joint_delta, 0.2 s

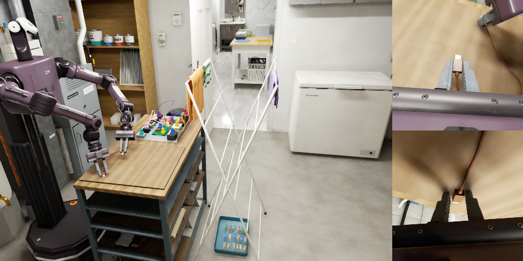R joints 85 16 -126 90 -68 -31 -149, 499 -163 25, 36 -34 -87, 68 73 0, 25. L joints 56 39 -85 82 -31 13 48, 534 14 63, 16 -77 -62, -97 -23 3, 15. Torso joints 808. Base. Camera 1297 -1257 848, -22 87 -43, 97 23 -4

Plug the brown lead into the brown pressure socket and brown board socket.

R468421473466414419612500 L500500500500500500500485 B500500500
